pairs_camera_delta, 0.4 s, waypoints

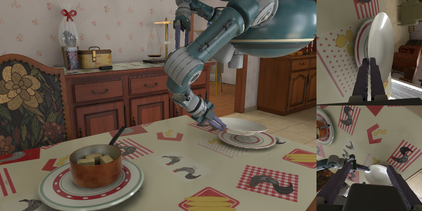R 102 -238 1129, -4 99 -14, 50 14 86, 80. L 241 80 1004, 70 48 53, 54 -84 6, 4. Camera 408, -2 -97 -25

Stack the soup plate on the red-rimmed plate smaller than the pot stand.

R: position x=+0 y=+0 z=+0 rotation rx=+0.0 ry=+0.0 rz=+0.1 | L: position x=+29 y=+37 z=+20 rotation rx=+3.5 ry=+4.6 rz=-4.5 grip=-4
